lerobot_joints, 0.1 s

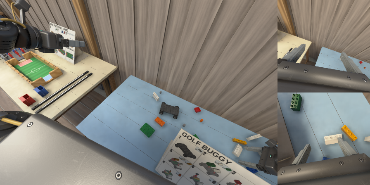R joints 79 70 -120 96 -29 12 -132, 446 -430 60, 18 44 -88, 92 -39 0, 84. L joints 51 113 -31 142 -44 -13 -48, 425 474 492, 88 -3 -48, -3 -100 2, 110. Torso joints 766. Base. Camera 120 31 717, 58 25 -78, 40 -92 0
{"right_j1.pos": 79.2, "right_j2.pos": 69.7, "right_j3.pos": -120.2, "right_j4.pos": 96.0, "right_j5.pos": -29.3, "right_j6.pos": 11.8, "right_j7.pos": -131.7, "right_grip.pos": 76, "left_j1.pos": 51.5, "left_j2.pos": 113.2, "left_j3.pos": -31.1, "left_j4.pos": 142.4, "left_j5.pos": -43.9, "left_j6.pos": -12.9, "left_j7.pos": -48.0, "left_grip.pos": 100, "t1.pos": 766.3, "forward.pos": 0.0, "left.pos": 0.0, "turn_left.pos": 0.0}

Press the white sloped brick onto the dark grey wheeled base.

{"right_j1.pos": 77.8, "right_j2.pos": 67.3, "right_j3.pos": -119.0, "right_j4.pos": 90.1, "right_j5.pos": -27.7, "right_j6.pos": 15.5, "right_j7.pos": -130.6, "right_grip.pos": 76, "left_j1.pos": 51.7, "left_j2.pos": 113.4, "left_j3.pos": -31.3, "left_j4.pos": 142.5, "left_j5.pos": -43.7, "left_j6.pos": -12.8, "left_j7.pos": -48.0, "left_grip.pos": 100, "t1.pos": 766.3, "forward.pos": 0.0, "left.pos": 0.0, "turn_left.pos": 0.0}
